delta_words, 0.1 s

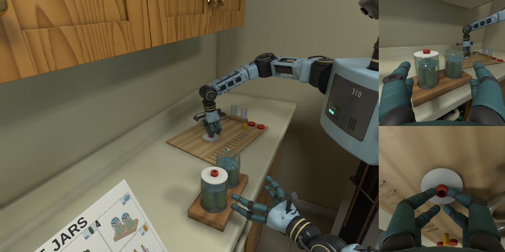R 108 582 1048, 15 99 5, -34 0 94, 19, tips 18 -18 131, 19 18 131, -19 10 129, -19 -11 129. L 168 485 509, -54 0 84, 84 0 54, 112, tips 19 66 131, 19 -66 131, -19 -66 131, -19 66 131. Base. Camera 622, -1 46 89, 100 3 0

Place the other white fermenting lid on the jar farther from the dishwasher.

R right 0 close 15t500505498i500491497m500499500r500501500 L right 0 tipaway 0r500500500 B500500500
